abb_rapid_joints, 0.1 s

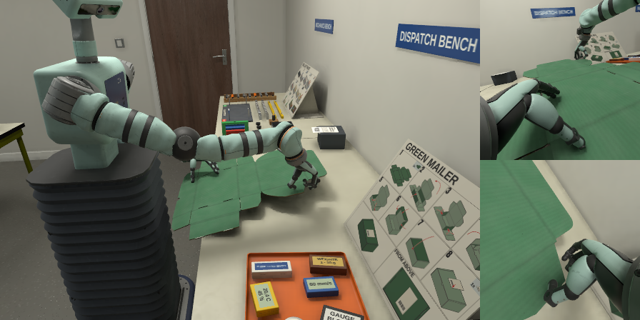R joints 64 12 -11 36 46 -78 23, 659 -160 65, -19 -4 -98, 96 21 -20, 28, tips 13 11 90, 13 67 91, 5 37 63. L joints -20 18 -23 119 36 -28 25, 328 89 10, 27 -64 -72, -94 -2 -33, 81, tips 13 11 103, 18 -89 104, 4 -91 105. Torso joints 299. Base. Camera 459 -1060 585, 1 91 -41, 100 -3 -5
T_ROB_R: MoveAbsJ [63.6,12.0,-10.7,35.8,45.7,-78.3,22.6], vmax, fine, tool0;
T_ROB_R: g_MoveTo 28.3;
T_ROB_R: Set_thumb [13.2,11.1,90.4];
T_ROB_R: Set_index [13.0,67.2,91.5];
T_ROB_R: Set_middle [4.9,36.8,62.7];
T_ROB_L: MoveAbsJ [-19.8,17.7,-23.5,119.4,35.9,-28.4,24.8], vmax, fine, tool0;
T_ROB_L: g_MoveTo 80.6;
T_ROB_L: Set_thumb [13.5,11.3,102.8];
T_ROB_L: Set_index [17.7,-89.4,103.8];
T_ROB_L: Set_middle [3.7,-90.6,105.0];
Set_torso [298.9];
Set_base [0.0,0.0,0.0];

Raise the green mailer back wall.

T_ROB_R: MoveAbsJ [61.1,11.8,-10.9,39.1,45.2,-80.4,24.7], vmax, fine, tool0;
T_ROB_R: g_MoveTo 28.2;
T_ROB_R: Set_thumb [13.1,10.7,90.1];
T_ROB_R: Set_index [13.1,67.6,91.3];
T_ROB_R: Set_middle [4.9,36.8,62.8];
T_ROB_L: MoveAbsJ [-19.2,17.7,-23.4,118.2,36.1,-28.7,24.9], vmax, fine, tool0;
T_ROB_L: g_MoveTo 73.3;
T_ROB_L: Set_thumb [1.4,8.3,101.9];
T_ROB_L: Set_index [17.8,-89.1,104.3];
T_ROB_L: Set_middle [-2.9,-84.7,106.1];
Set_base [0.0,-0.1,0.0];
